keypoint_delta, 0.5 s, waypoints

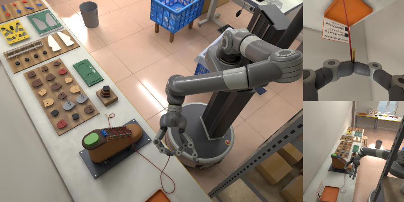R 121 861 330, -7 58 -81, 98 -11 -16, 0, tips 0 -11 158, 30 104 171, 0 8 160, -30 104 171. Base. Camera 1128, 4 82 57, 100 -5 0

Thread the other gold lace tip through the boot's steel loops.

R427551533470538545467558559t500503498i500500500m500494496r500500500
